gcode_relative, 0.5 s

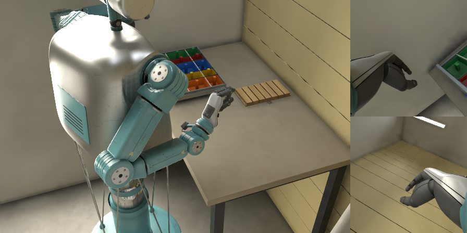R 307 -268 291, 99 1 -11, 11 0 99, 11, tips 15 28 125, 15 65 126, 6 43 74. L 428 483 192, 1 1 -100, -44 -90 -1, 11, tips 16 -28 124, 15 -65 125, 6 -43 74. Base. Camera -572 -997 1107, 51 59 -62, 74 -67 -3

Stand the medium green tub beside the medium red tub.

M2
